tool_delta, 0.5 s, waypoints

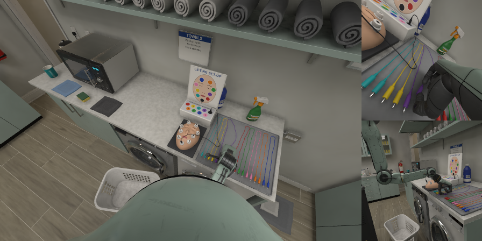R 269 899 388, 1 100 3, 53 -3 85, 16, tips 23 31 129, 23 81 131, 8 52 89, -13 49 80. Base. Camera 911, 0 80 61, 100 0 0

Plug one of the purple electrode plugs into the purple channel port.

R500500487500500500501t500500500i500500500m500500500r500500499 B500500500
